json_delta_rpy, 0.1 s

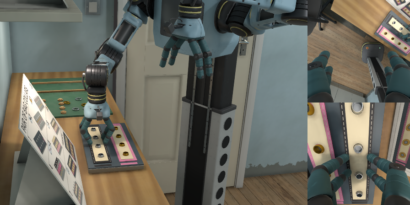R 477 -28 898, 0 0 -100, 84 -54 0, 34, tips 19 -26 130, 19 24 130, -19 24 131, -19 -24 131. L 431 290 1209, 0 0 -100, 0 -100 0, 112, tips 19 66 131, 19 -66 131, -19 -66 131, -19 66 131. Base. Camera 1281 969 1494, -69 -64 -34, -69 72 5

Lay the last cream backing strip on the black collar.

{"right": {"position": {"x": -0.1, "y": -0.1, "z": 8.5}, "grip": 0.46, "index": {"index_x": 0.0, "index_y": -0.8, "index_z": 0.9}, "middle": {"middle_x": 0.0, "middle_y": -0.9, "middle_z": 0.9}, "ring": {"ring_x": 0.0, "ring_y": 1.6, "ring_z": 0.7}}}
